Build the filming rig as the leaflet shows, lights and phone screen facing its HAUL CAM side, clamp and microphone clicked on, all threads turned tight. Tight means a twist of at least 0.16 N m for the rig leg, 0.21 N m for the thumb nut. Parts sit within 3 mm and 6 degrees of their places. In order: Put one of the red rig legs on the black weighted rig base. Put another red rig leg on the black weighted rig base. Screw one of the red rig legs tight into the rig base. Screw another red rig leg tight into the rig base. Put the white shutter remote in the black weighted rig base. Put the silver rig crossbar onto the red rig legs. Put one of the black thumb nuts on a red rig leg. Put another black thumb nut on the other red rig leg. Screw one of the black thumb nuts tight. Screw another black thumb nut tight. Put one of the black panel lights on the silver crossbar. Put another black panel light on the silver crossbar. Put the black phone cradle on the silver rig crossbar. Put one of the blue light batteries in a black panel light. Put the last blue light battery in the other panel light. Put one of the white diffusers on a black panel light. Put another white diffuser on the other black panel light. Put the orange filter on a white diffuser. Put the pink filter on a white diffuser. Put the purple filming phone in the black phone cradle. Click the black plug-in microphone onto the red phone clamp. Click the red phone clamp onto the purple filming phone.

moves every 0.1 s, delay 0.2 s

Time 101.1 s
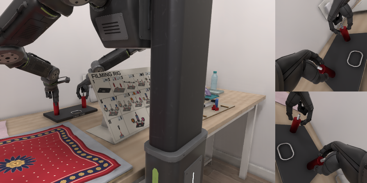C513 R418570516500600500403500522023t513521605i520556605m505557606r492533555l482533549e506487514 L391569484501600500545500411025t513478604i520440605m505442605r492466555l482468550e400499392

Rt502530488i498487496m499486494r500500498l501500498 Lt503471488i498515496m500514494r500500497l500500498
R501498500500501500500t504537482i498483493m499482491r500500497 L501499499500501500500t504465483i498517495m500517493
R501498499500504500500l501500498 L501499500500504500500t504467484i499514496r500500498l501500498
R500498499500507500500t503536482i497483493m499482491r500500498l501500498 L501499500500507500500t504470486i499512496r500500498l501499498
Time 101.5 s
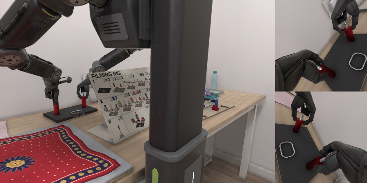C513 R419570516500600500402500520019t513523604i520555605m505555605r492534554l482533548e506487514 L392569484500600500548500412019t513475604i519444604m505443605r492466553l482467549e400499392

R500498499500509500500r500500498 L501499500500509500500t504471488i498511497m499515494r500500498
R500498500500510500500t504534483i496484494m500483492r500500498l500500498 L501499500500510500500t504468485i498513496m499517493r500500498l500500498
R501498500500511500500t505532486i497486495m502485494r500500498l500500498 L502499500500511500500t503466482i498514495m499518492r500500498l500500498
R501498500500511500500t505530487i497487495m502486494r500500498 L502499500500511500500i498515495r500500498
